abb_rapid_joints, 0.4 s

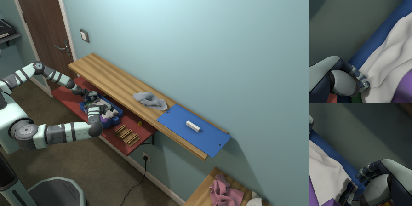R joints 84 34 74 97 26 41 -49, 596 -75 901, 23 21 -95, 97 6 25, 34, tips 13 16 104, 18 62 105, 4 63 106, -11 63 102. L joints 95 16 39 75 20 20 -26, 641 131 830, 10 -9 -99, -99 0 -10, 0, tips 13 -36 104, 14 -46 105, 5 -38 53, -8 -36 47. Torso joints 771. Base. Camera -49 -1132 2116, 53 50 -69, 69 -72 1
T_ROB_R: MoveAbsJ [84.4,34.2,73.6,97.4,26.0,41.2,-48.9], vmax, fine, tool0;
T_ROB_R: g_MoveTo 34.2;
T_ROB_R: Set_thumb [12.9,15.8,104.3];
T_ROB_R: Set_index [17.8,62.2,105.3];
T_ROB_R: Set_middle [3.7,62.9,105.7];
T_ROB_R: Set_ring [-10.7,63.0,102.3];
T_ROB_L: MoveAbsJ [95.2,16.0,39.3,74.5,19.7,20.3,-25.7], vmax, fine, tool0;
T_ROB_L: g_MoveTo 0.0;
T_ROB_L: Set_thumb [12.8,-36.0,104.0];
T_ROB_L: Set_index [13.8,-46.4,105.0];
T_ROB_L: Set_middle [5.5,-37.6,52.8];
T_ROB_L: Set_ring [-8.4,-36.1,47.0];
Set_torso [770.9];
Set_base [0.0,0.0,0.0];

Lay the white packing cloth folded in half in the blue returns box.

T_ROB_R: g_MoveTo 34.0;
T_ROB_R: Set_thumb [12.8,15.6,104.4];
T_ROB_R: Set_index [17.5,63.0,105.2];
T_ROB_R: Set_middle [3.7,62.8,105.7];
T_ROB_R: Set_ring [-10.6,63.1,102.3];
T_ROB_L: MoveAbsJ [96.9,16.7,39.4,76.7,20.6,20.6,-25.2], vmax, fine, tool0;
T_ROB_L: Set_thumb [17.0,-65.8,86.3];
T_ROB_L: Set_index [20.0,-17.3,87.2];
T_ROB_L: Set_middle [5.5,-37.6,52.7];
T_ROB_L: Set_ring [-8.4,-36.1,46.9];
